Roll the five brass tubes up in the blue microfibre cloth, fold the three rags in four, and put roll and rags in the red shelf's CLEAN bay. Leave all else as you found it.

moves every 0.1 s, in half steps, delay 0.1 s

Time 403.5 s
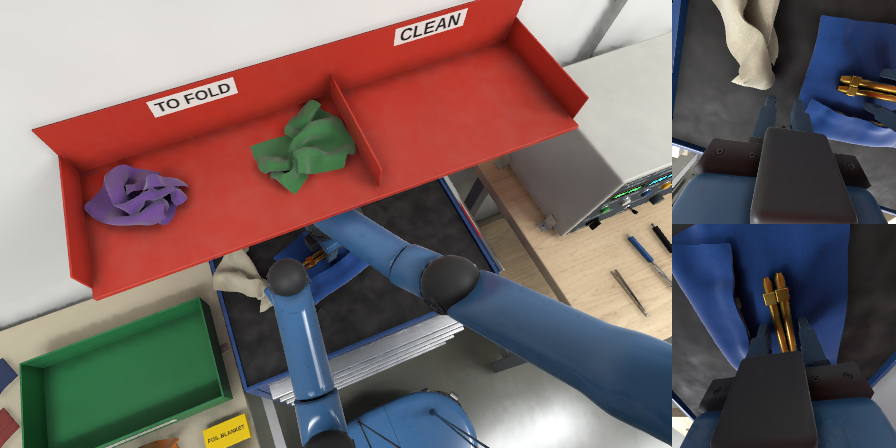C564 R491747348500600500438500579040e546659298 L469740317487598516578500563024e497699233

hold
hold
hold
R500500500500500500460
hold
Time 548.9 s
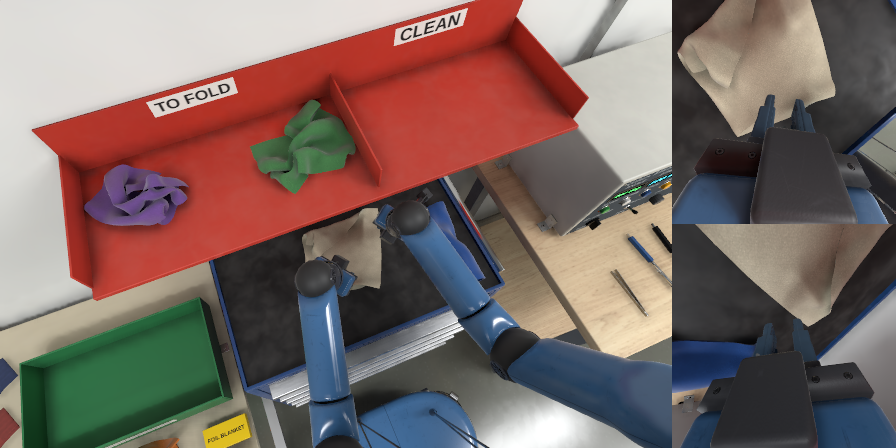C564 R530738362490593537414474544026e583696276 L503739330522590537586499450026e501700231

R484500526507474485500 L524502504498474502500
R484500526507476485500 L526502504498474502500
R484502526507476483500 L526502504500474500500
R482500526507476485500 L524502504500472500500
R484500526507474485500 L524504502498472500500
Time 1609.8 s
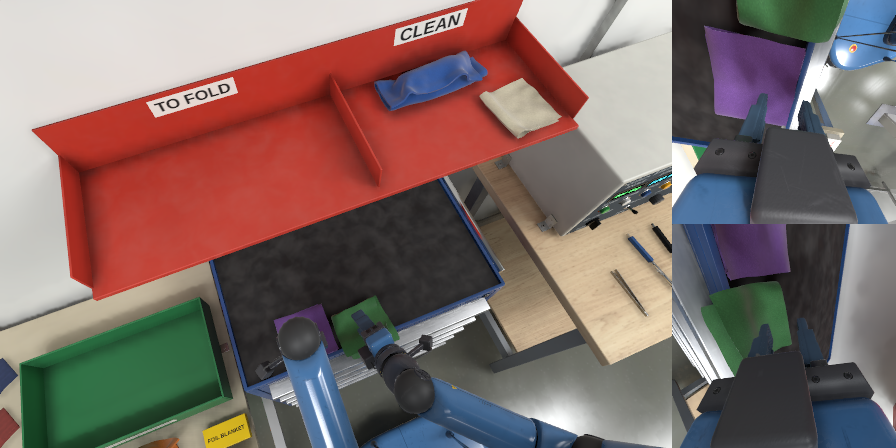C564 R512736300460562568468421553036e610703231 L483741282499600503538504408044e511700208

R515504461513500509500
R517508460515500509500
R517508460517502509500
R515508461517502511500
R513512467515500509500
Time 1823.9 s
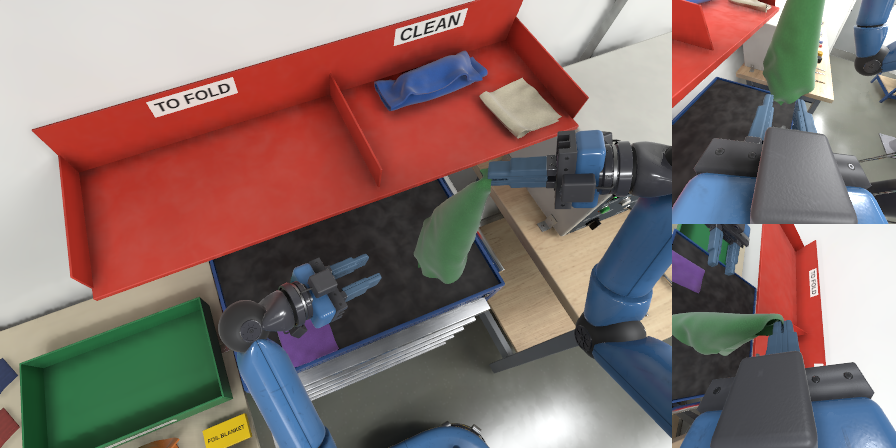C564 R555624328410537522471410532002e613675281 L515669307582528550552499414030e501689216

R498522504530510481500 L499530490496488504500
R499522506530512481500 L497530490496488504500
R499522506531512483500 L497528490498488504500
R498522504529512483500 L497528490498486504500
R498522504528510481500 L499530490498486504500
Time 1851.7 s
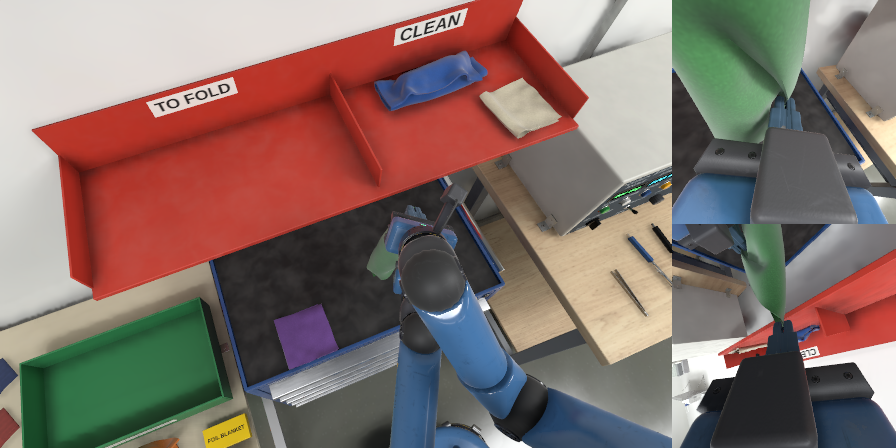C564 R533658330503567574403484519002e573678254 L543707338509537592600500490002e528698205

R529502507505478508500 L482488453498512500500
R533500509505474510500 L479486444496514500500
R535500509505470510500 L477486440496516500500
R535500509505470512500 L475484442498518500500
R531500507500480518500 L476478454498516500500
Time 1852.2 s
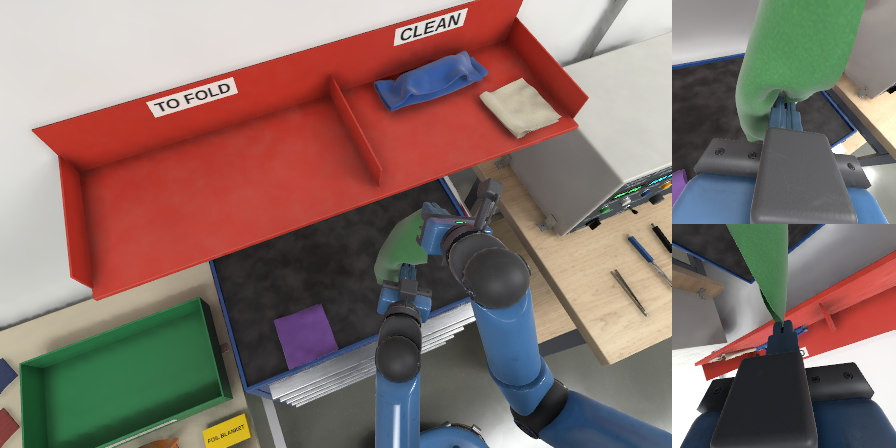C564 R541658332480563575403476494002e584685254 L537704323521540589597500477002e525701195

R526498504494492525500 L479474468498514500500
R522496504491500529500 L482472480498512500500
R520496504487502531500 L483468485498512500500
R520496504487504531500 L483466487498512502500
R522496502487504531500 L483466487498512502500
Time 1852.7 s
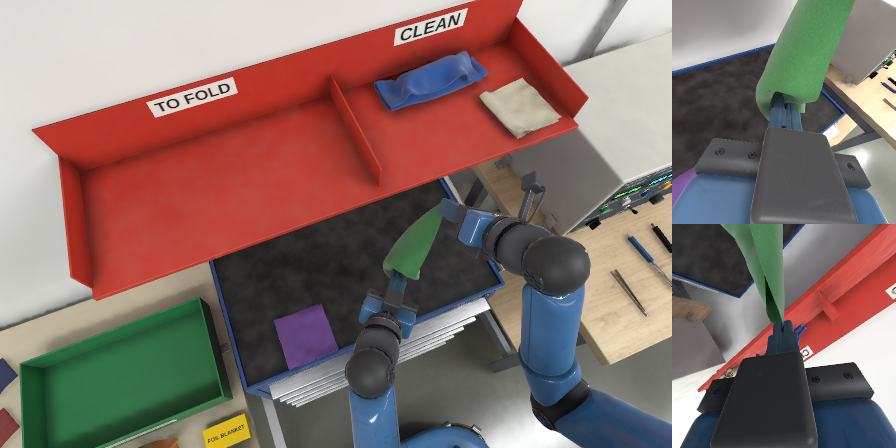C564 R548658334460561569413451493002e595689256 L531696315532542585594500465002e522702192

R522494502487504533500 L483466487498512500500
R522494502487504533500 L485466487498512500500
R522492502487504531500 L485466485498510500500
R522492504487504531500 L483466487498510500500
R520490504485506531500 L487464491498512500500
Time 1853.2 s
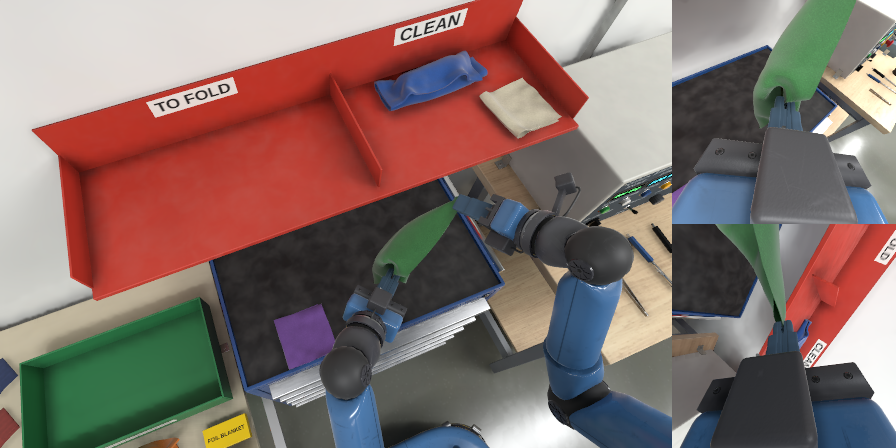C564 R554656334445554563432427504002e604691257 L527687312541543580589500455002e519700196

R520488504483506530500 L493462495498510500500
R520482504478504526500 L500456500500508502500
R519478506476504522500 L505454506500508502500
R519476506474506522500 L509452509498508500500
R519476506474506522500 L509452509498506500500
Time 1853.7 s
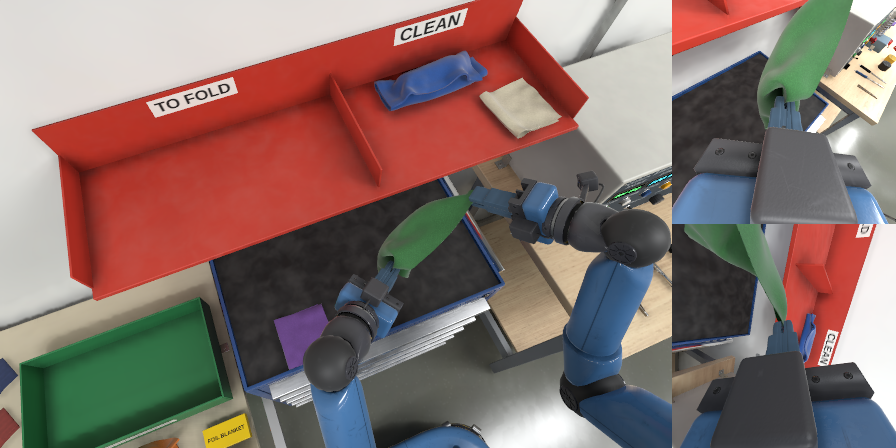C564 R559652336434551556454414523002e610690261 L526675312547545576585501447002e516698204

R521474506476504522500 L509452509498506500500
R521474506474504522500 L509450509500508500500
R519474506474506522500 L511450509500508500500
R519474506474506522500 L509450509498506500500
R518474504474504522500 L509452507498506500500
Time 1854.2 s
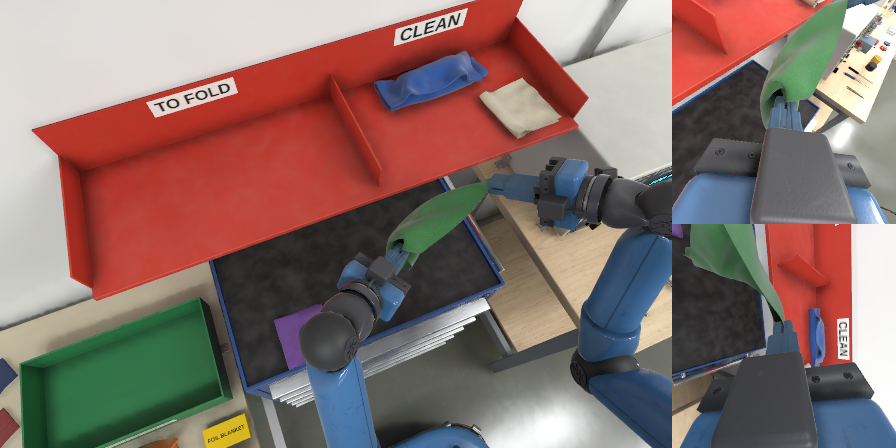C564 R565644338426548547475415547002e614685269 L529662314552546572581500442002e513692216

R519474506476504524500 L509452507500508502500
R519474506474506524500 L509452509500508502500
R519474506474506522500 L509452509498506500500
R519472506474506518500 L511452509498506500500
R517474507471506517500 L511456511
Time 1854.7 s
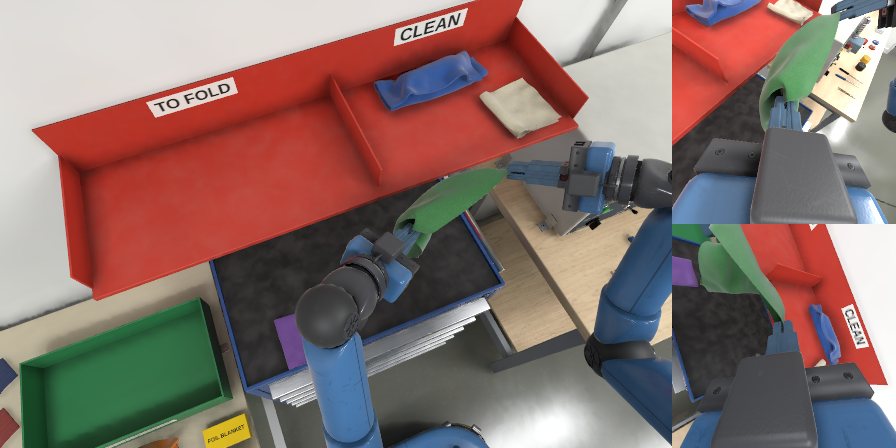C564 R570637340418542540495427568002e620682275 L531648317556547568578500437002e511684228

R517474507469506515500 L509458513500504500500
R515474507469506513500 L509460513
R515472507469506513500 L509460513502502500500
R514472505467506513500 L511460511502504500500
R515472507467506513500 L511460511
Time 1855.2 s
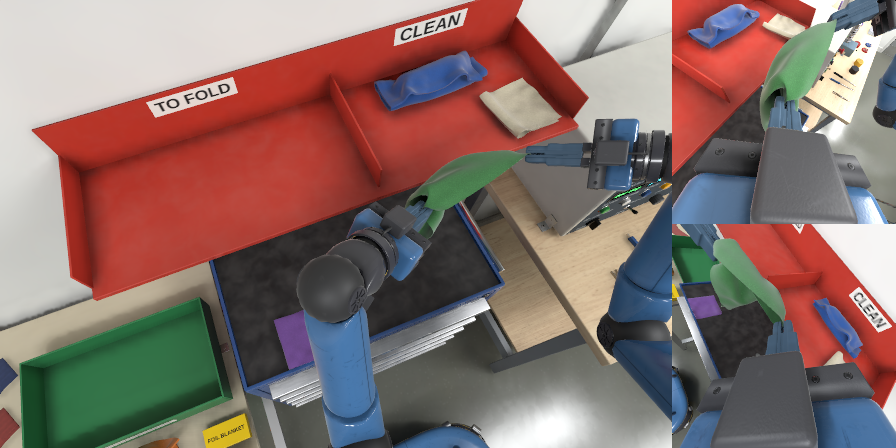C564 R574630342415542532508451587002e624675282 L534637321558547567575500434002e510676237

R515472507469506513500 L509458513500502500500
R515472507469506513500 L509460513500502500500
R515472507469506513500 L511460513500504500500
R515472507469506513500 L511460513
R515472507469504511500 L509460511500502500500
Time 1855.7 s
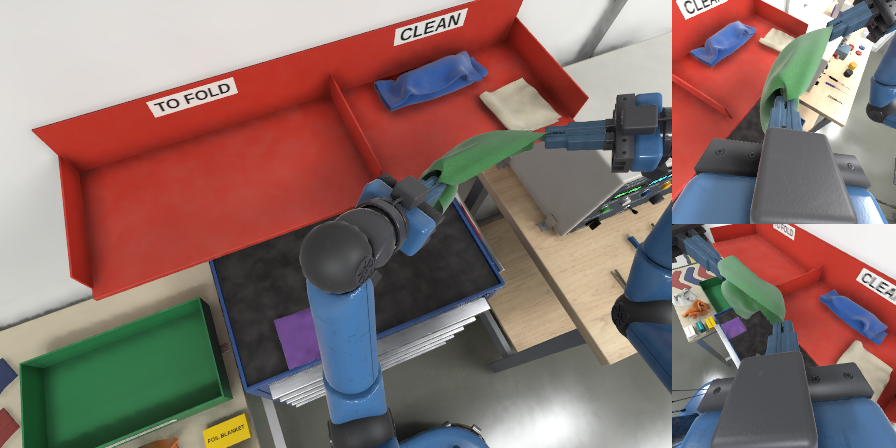C564 R578622344411539524518481597002e628668288 L537626325560547565573500432002e510667245

R512478505475504510500 L507466509500502500500
R508482503481504508500 L507476507
L504488504
R500496500 L500494500
hold
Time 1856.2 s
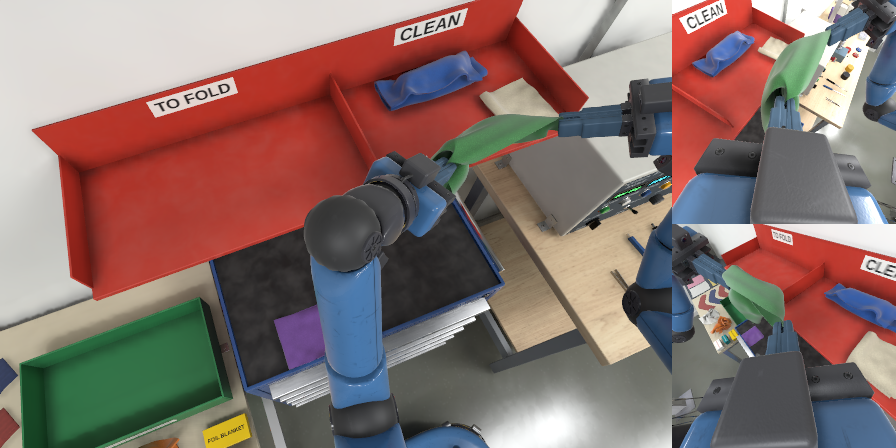C564 R581618345409538520521500598002e630663291 L539619327561547564573500431002e510661250

hold
hold
hold
hold
hold
hold
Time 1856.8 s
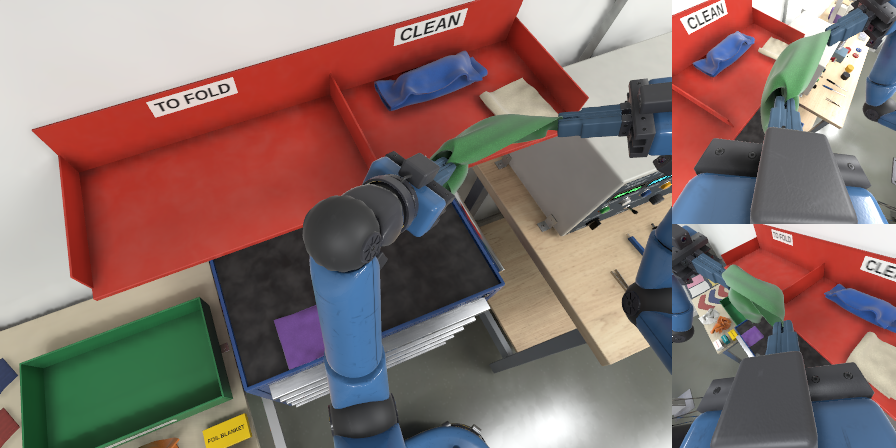C564 R580618345409538520521499598002e630663291 L538619327561547564573500431002e510661250

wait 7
L500500498504506496500
L500500498507512491500
L496498498509516487500
L496498498511518485500
L496500498513520483500
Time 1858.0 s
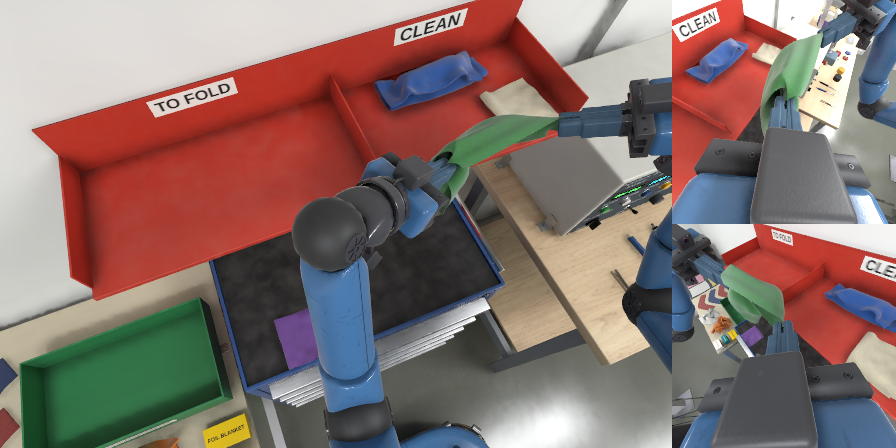C564 R581618345409538520521499598002e630663291 L538619327568541561567499426002e508662248

L496500498513522483500
L498498498513522483500
L498498498513520483500
L494500497513520483500
L491500495511518483500
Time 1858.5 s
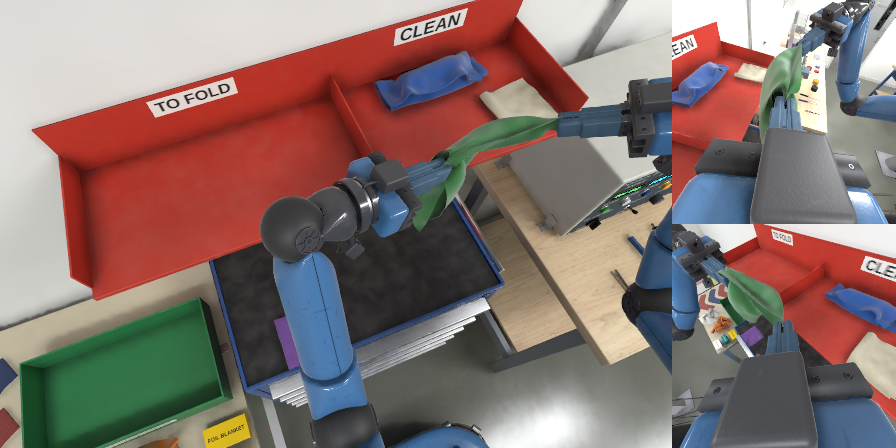C564 R580618345409538520521499598002e630663291 L538619327584522549551499414002e503665245

L490498495508516481500
L487498493508516481500
L487500493509512483500
L490500495507508487500
R506500501498502500500 L492498497503504494500
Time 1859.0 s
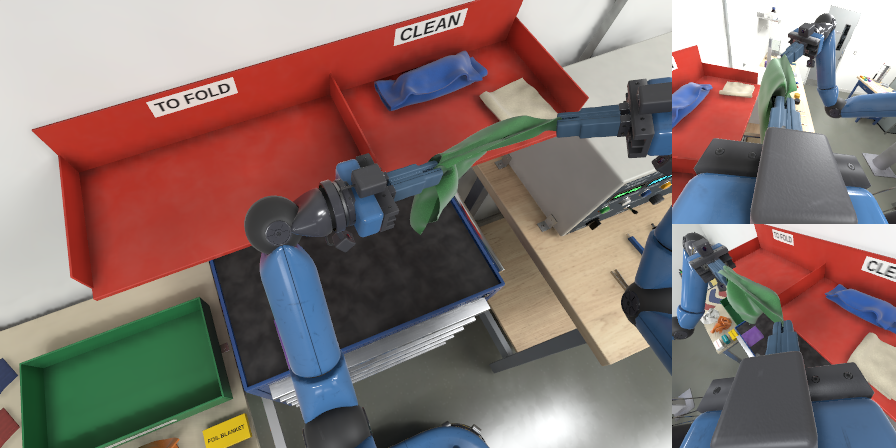C564 R580618345409538519521499598002e630663291 L535619326593503537537500407002e501666244

L494498497500502498500
hold
hold
R504498500
hold
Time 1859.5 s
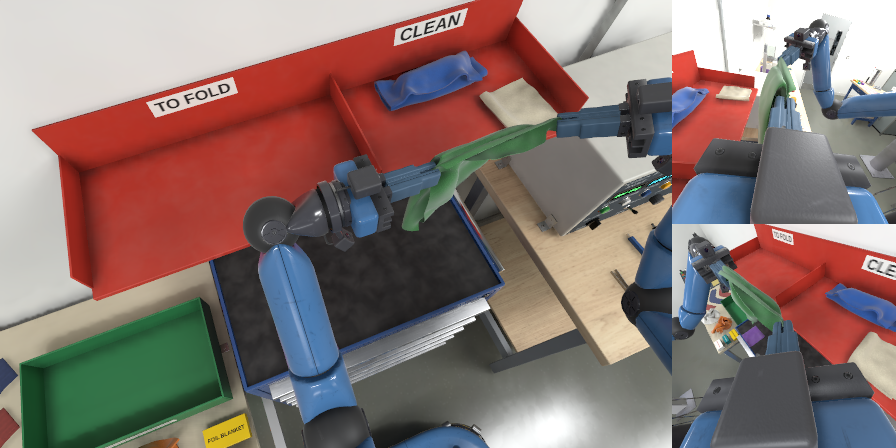C564 R580618345409538519521500598002e630663291 L535619325594500535535500406002e501666244

hold
hold
hold
hold
hold
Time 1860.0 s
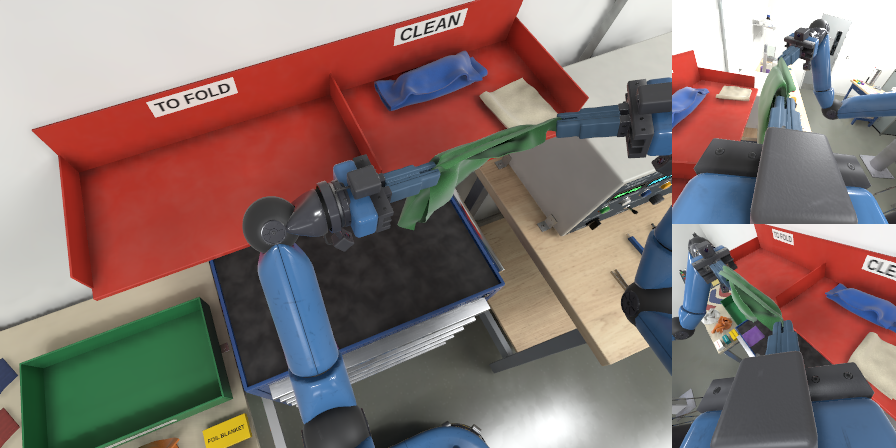C564 R580618345409538519521500598002e630663291 L535619325594500535535500406002e501666244

hold
hold
hold
hold
hold
R513430483 L515430485
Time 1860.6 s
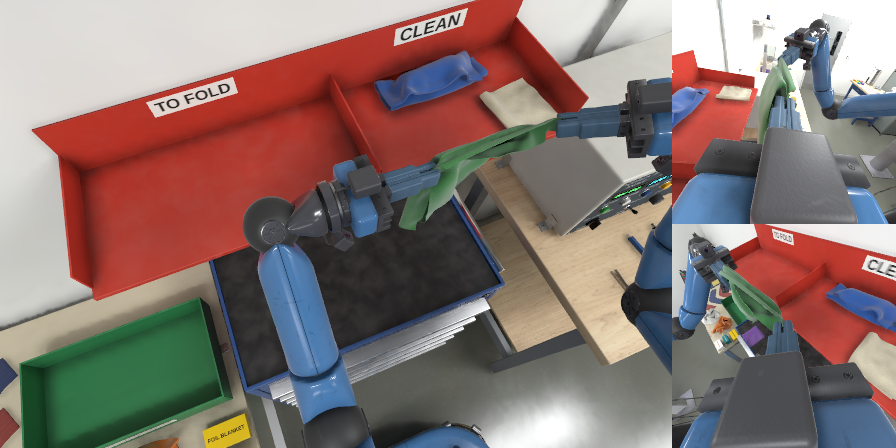C564 R580618345409538519521500598002e630663291 L535619325594500535535500406002e501666244

R521388464 L531388469
R528492451 L532490453
R527626445 L527626443
R520658450 L522660450
R503528490 L503528490
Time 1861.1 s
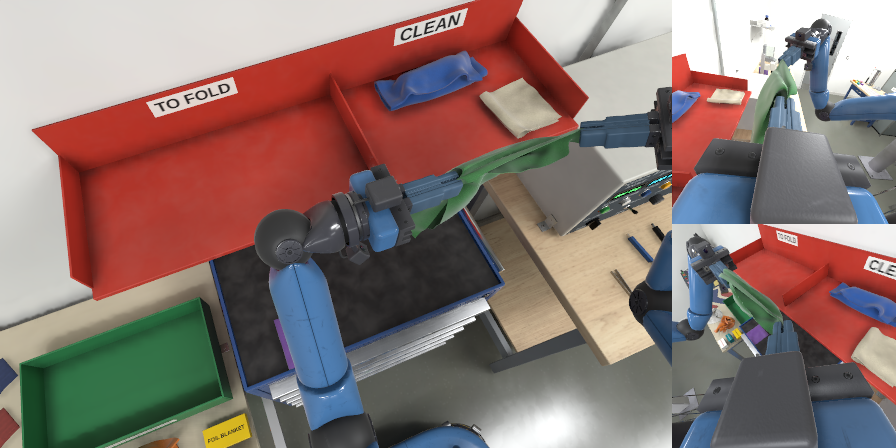C564 R585619336410538520522500598002e633668288 L541620317594500535535500406002e504673239

R485380533 L485380533
R480344548 L478342548
R495478514 L493476515
R515624469 L513624469
R522658450 L522660450
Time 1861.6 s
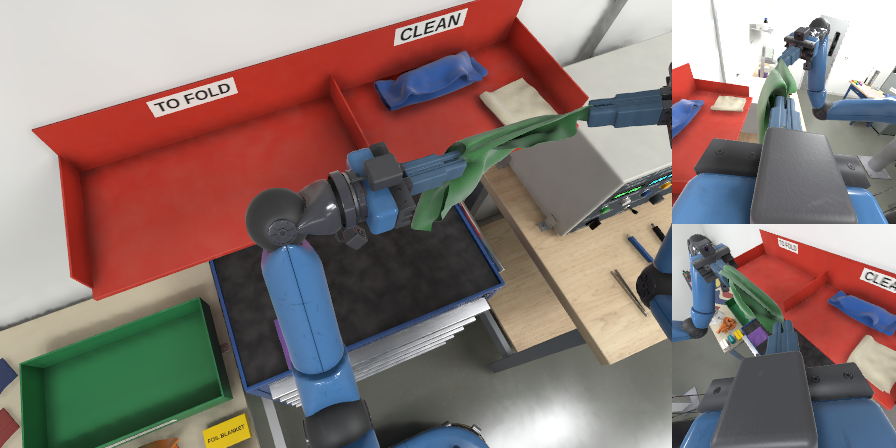C564 R583609339410539519521500598002e633659294 L539610320594501534534500406002e502665245

R503532494 L503532494
R477396556 L477394556
R465354585 L461352586
R487462531 L485460531
R520590450 L520588450
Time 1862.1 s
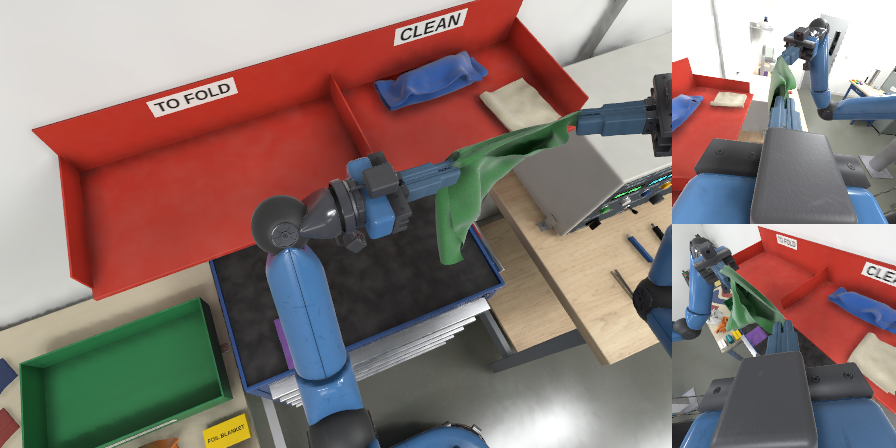C564 R582608343409538519521500598002e631656295 L538609324594500534534501406002e501661247

R543642400 L541640400
R524566450 L520562450
R482462550 L480458550
R463440586 L462436588
R471480561 L469478563
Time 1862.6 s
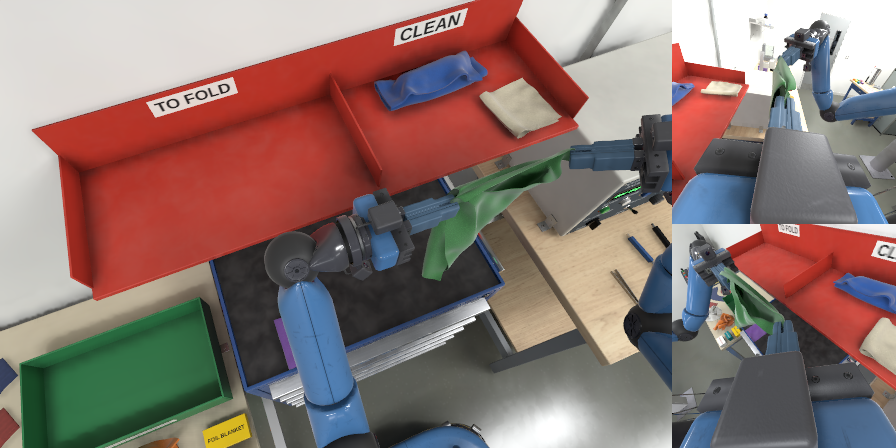C564 R584620337409537520521500598002e632668287 L541622318594500534534501406002e504672240

L485502529
R500500502 L498498502
L507492485502500500500
hold
hold
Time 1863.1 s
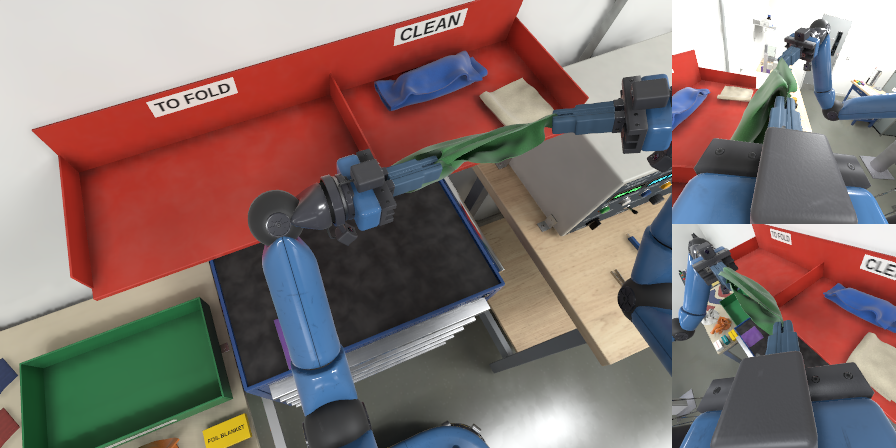C564 R580618346410538519521500598002e630663291 L536620328594500535535500406002e502666244

hold
hold
R495506512 L493506513
R497506508 L495504509
L498500500
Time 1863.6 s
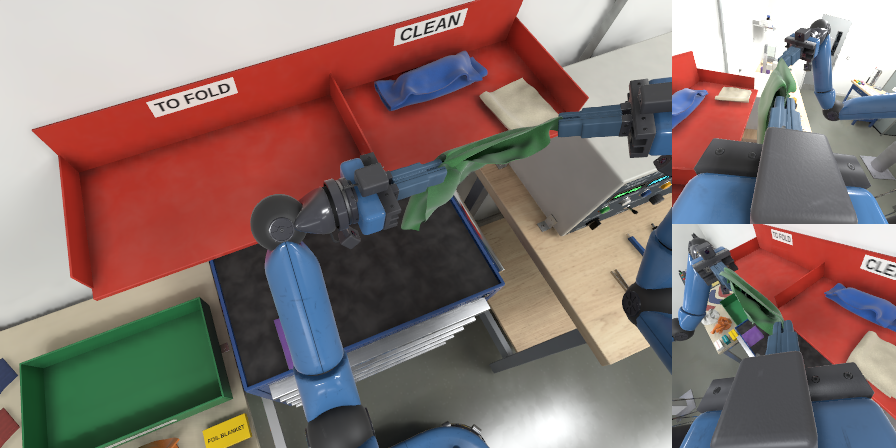C564 R580618346410538520521500598002e630663291 L537620327594500535535500406002e502666244

hold
R504496496
hold
hold
hold
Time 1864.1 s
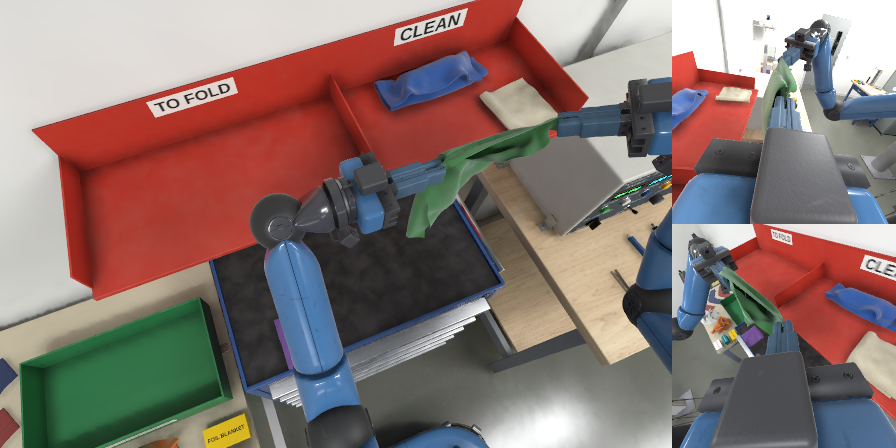C564 R581618345409538520521500598002e630663291 L537619327594500535535500406002e502666244

hold
hold
hold
hold
hold
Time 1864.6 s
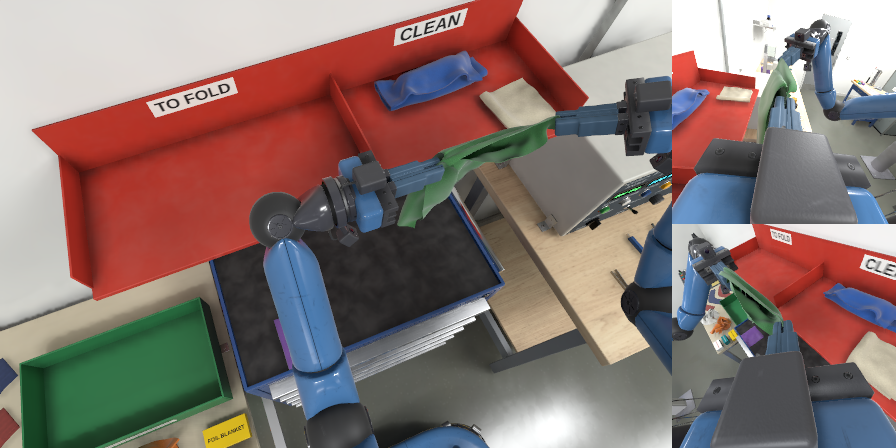C564 R580619346410538520521500598002e630663291 L537620327594500535535500406002e502666244

hold
hold
hold
hold
hold
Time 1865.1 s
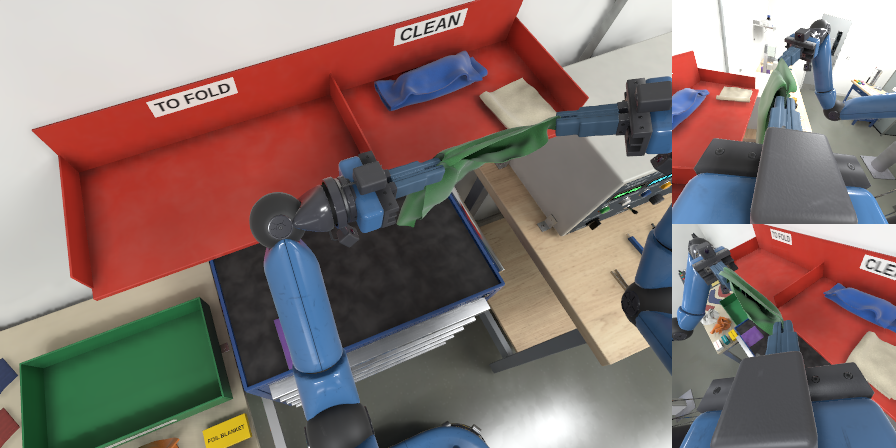C564 R580619346410538520521500598002e630663291 L537620327594500535535500406002e502666244

hold
hold
hold
hold
hold
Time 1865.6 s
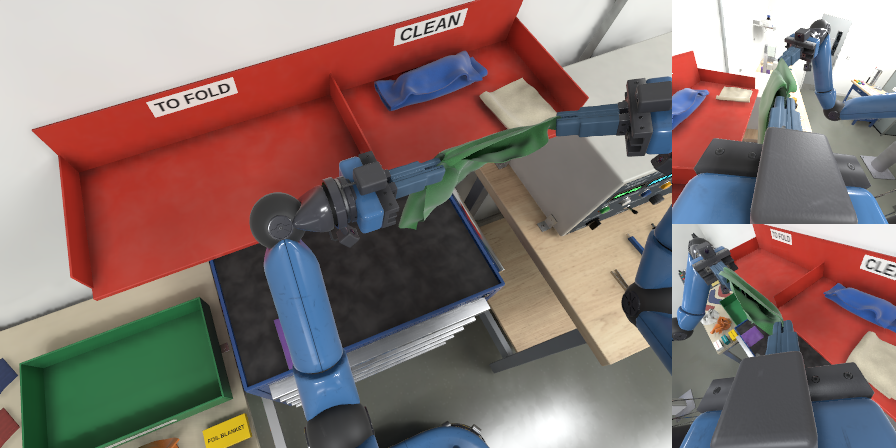C564 R580618346410538520521500598002e630663291 L537620327594500535535500406002e502666244

hold
hold
B501500500
B506500500
B513500500
B518500500
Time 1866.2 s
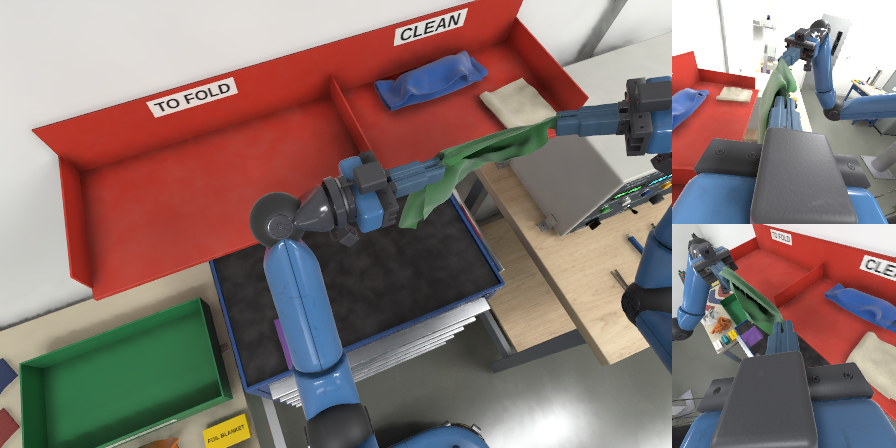C564 R580618346409538520521500598002e629663292 L537619327594500535535500406002e501666245

B520500500
B519500500
B515500500
B508500500
hold
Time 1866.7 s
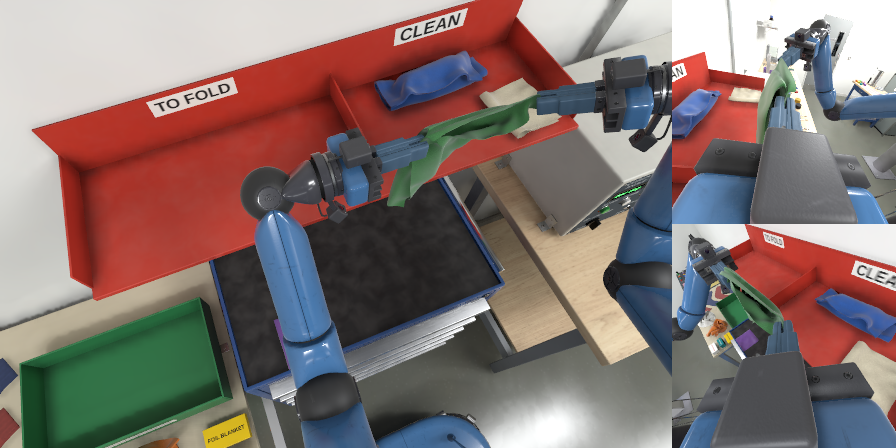C564 R575619357410538520521501598002e626663301 L532621339594500535535500406002e497666254

hold
hold
hold
hold
hold
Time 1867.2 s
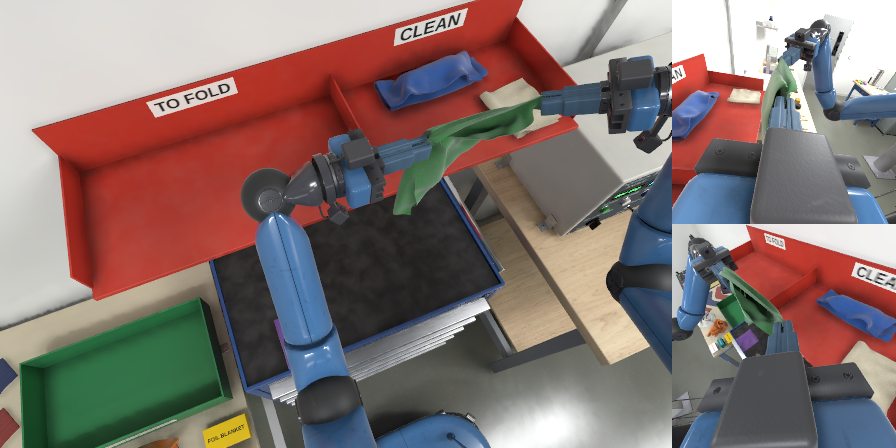C564 R576618355409538520521500598002e626663301 L533619336594500535535501406002e497666255

hold
hold
hold
hold
hold
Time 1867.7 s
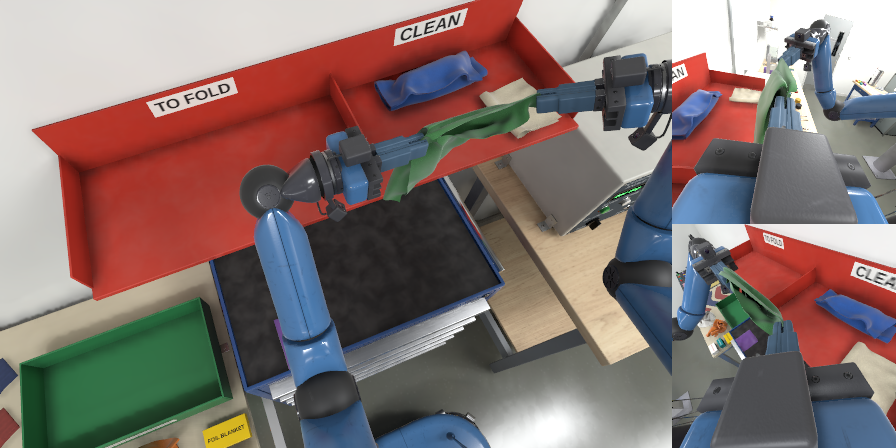C564 R576619357410538520521500598002e625663301 L532620338594500535535500406002e497666255

hold
hold
hold
hold
hold
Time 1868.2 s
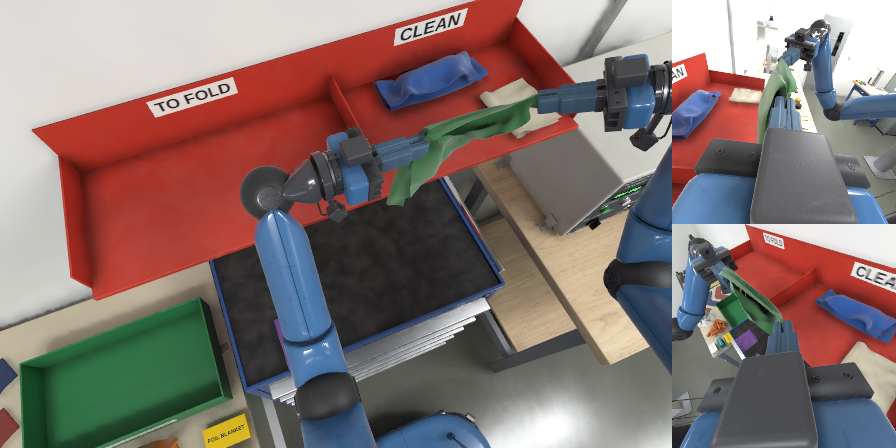C564 R576619357410538520521500598002e625663301 L532620338594500535535500406002e497666255

hold
R500488502 L498488502500496502500
R497476508500502504500 L497476508498490504500
R495464512501504506500 L495464514497484506500
R495456514503504506500 L493456517497482506500
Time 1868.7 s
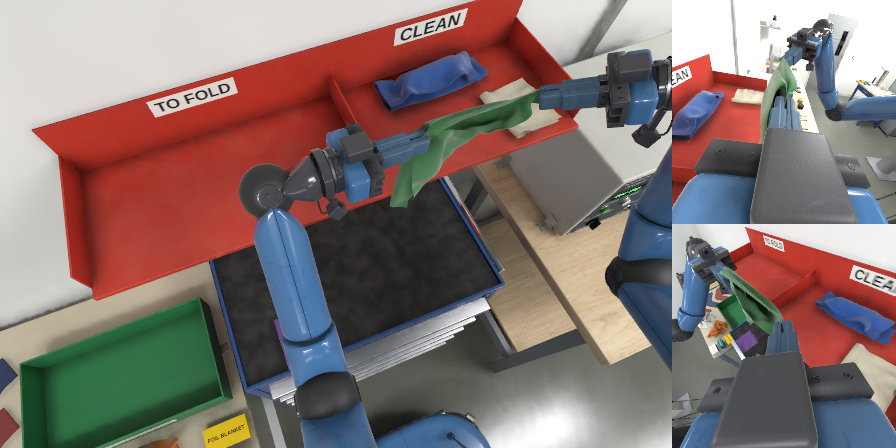C564 R576616357409537520522500598002e625662302 L532617339592502538538500408002e497664256

R495452514503504506500 L493450517497480506500
R495454516503506506500 L493452517497480506500
R494458521502506504500 L492456521497480506500
R490464527500504504500 L488462527495480507500
R485474535500504504500 L483472536495480507500
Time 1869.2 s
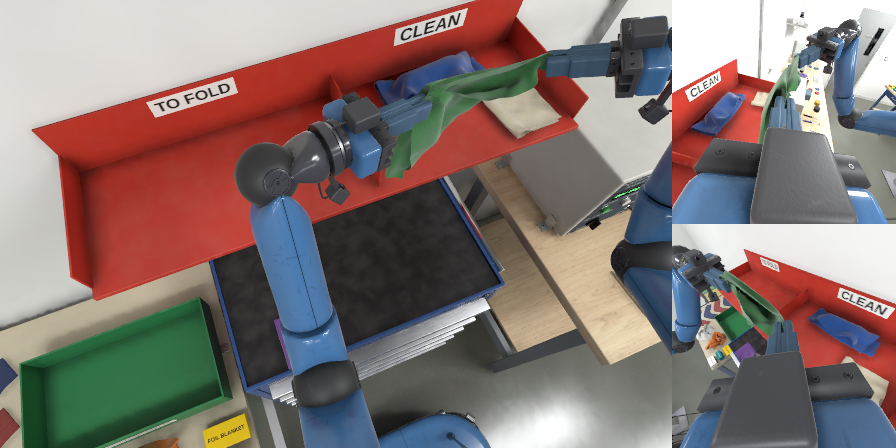C564 R574604362409532525526499597002e625654307 L530605344584509554554500416002e497658260

R482484544500506504500 L480482544497480506500
R480488548502508504500 L480488548497480506500
R482490548502506504500 L480488546495482507500
R482490546500506502500 L480486546495482507500
R482490546500506502500 L480488546495480507500
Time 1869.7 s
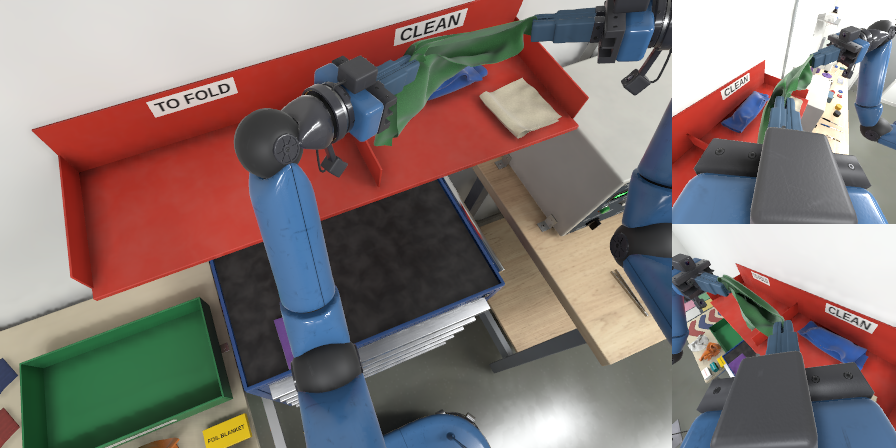C564 R569599374409529529530500595002e621647310 L525600356572517567568500427002e497649265

R482496546502506502500 L480496544496482504500
R482504546500506502500 L480504544496486502500
R482508546500506500500 L480510546496488502500
R482510546 L480512546498488502500
R485508537500504500500 L483512538498490502500
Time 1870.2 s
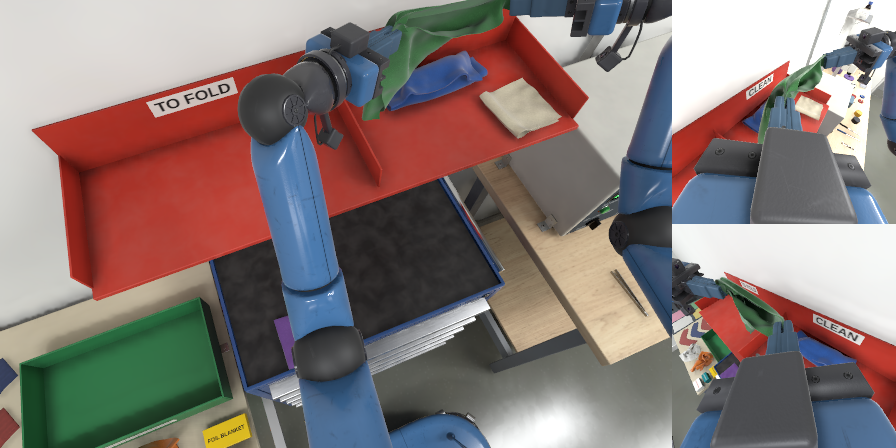C564 R563599387410528533535500594002e618641313 L520599369561523576578500438002e498641268

R488506527 L488508525498492502500
R495502512 L495502510
L498498502
hold
hold
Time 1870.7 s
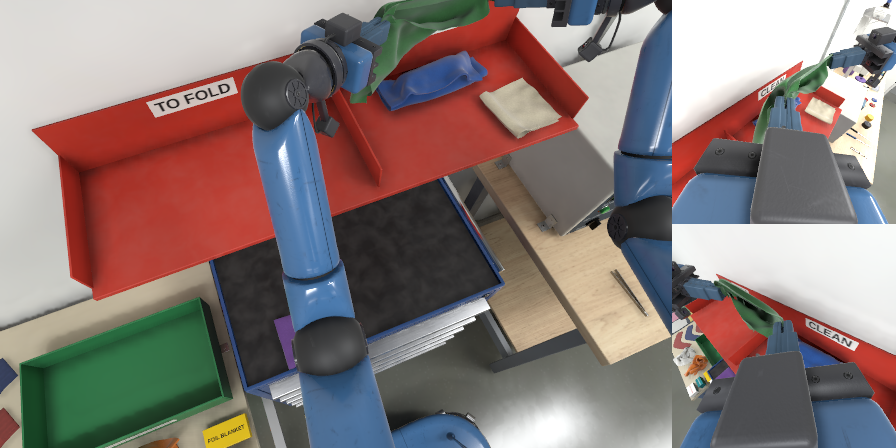C564 R561601394410528535536500593002e616638314 L517601376556525579581500442002e499638269

hold
hold
R500498498 L502498498
R502496496 L501496494
R503496494 L501496494
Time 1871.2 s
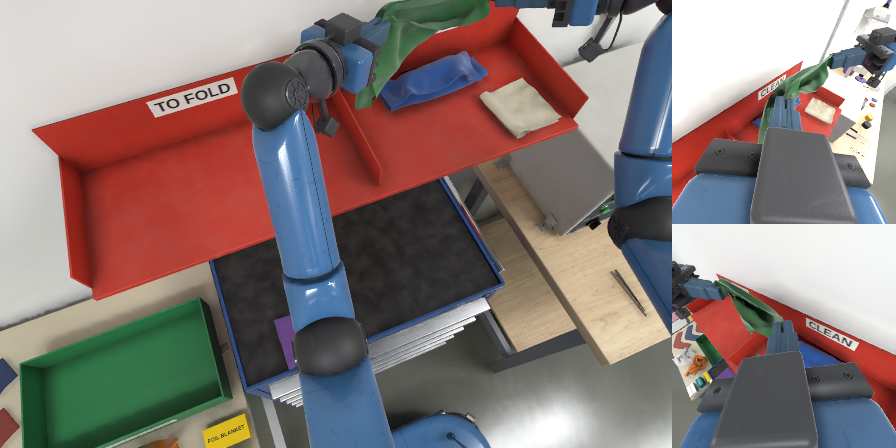C564 R561601394410528535536500593002e616638314 L517601375556525579582500442002e499638269

hold
hold
hold
hold
hold
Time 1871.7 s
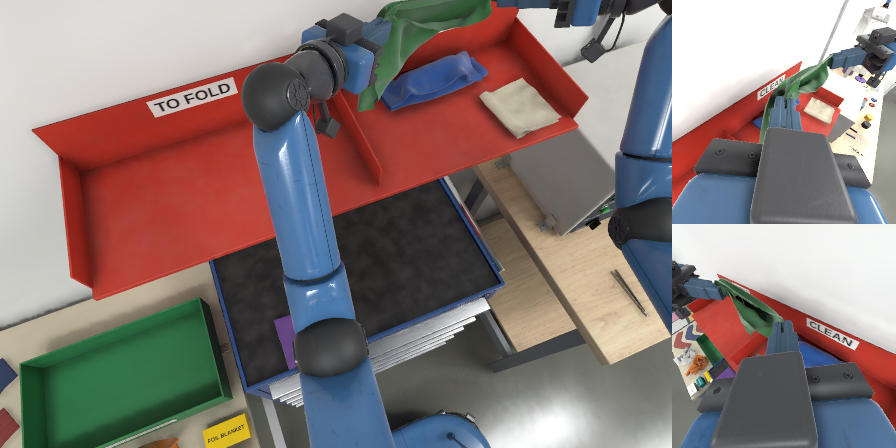C564 R561600393410528535536500593002e616638314 L517601375556525579581500442002e499638269

hold
hold
hold
hold
hold
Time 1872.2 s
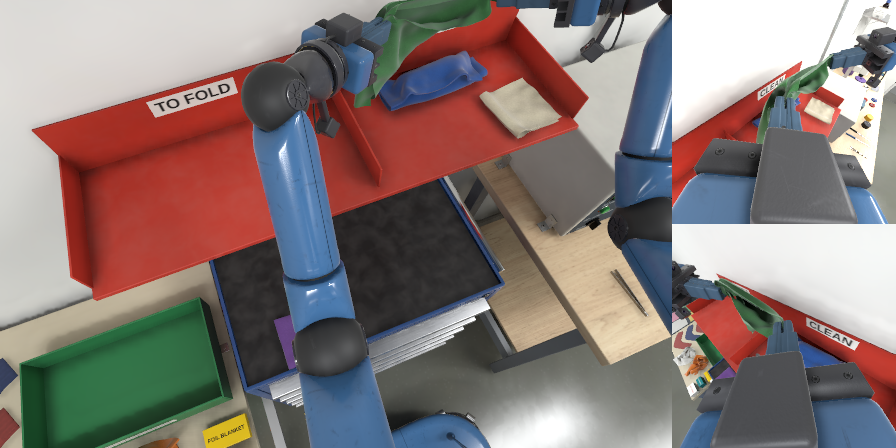C564 R561600393410528535536500593002e616638314 L517601375556525579581500442002e499638269

hold
hold
hold
hold
hold
